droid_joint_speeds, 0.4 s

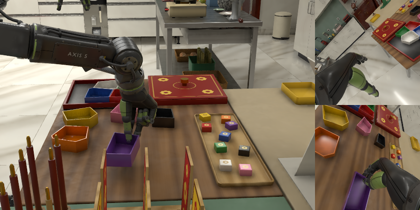R joints 58 100 -72 91 112 -62 -53, 320 -557 70, -21 -17 -96, 76 59 -27, 0, tips 15 39 124, 24 53 125, 6 53 125, -10 43 56, -22 42 51. L joints 75 57 -42 100 84 -89 3, 499 273 276, 1 0 -100, -82 57 0, 96, tips 15 12 123, 21 -106 124, 4 -106 125, -13 -107 122, -28 -104 102. Torso joints 325. Base. Camera -78 -1327 495, 49 79 -37, 85 -53 -1

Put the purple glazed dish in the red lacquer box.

[-0.01, -0.03, 0.25, 0.70, -0.33, -0.04, 0.79, 1.00, 0.000, 0.000, 0.000, 0.000, 0.000, 0.000, 0.000, 0.000, 0.000, 0.000, 0.000, 0.000, 0.000, 0.000, 0.000, 0.00, 0.00, 0.00, 0.00, 0.00, 0.00, 0.00, 0.00, 0.000, 0.000, 0.000, 0.000, 0.000, 0.000, 0.000, 0.000, 0.000, 0.000, 0.000, 0.000, 0.000, 0.000, 0.000, 0.000, 0.000, 0.000, 0.000]
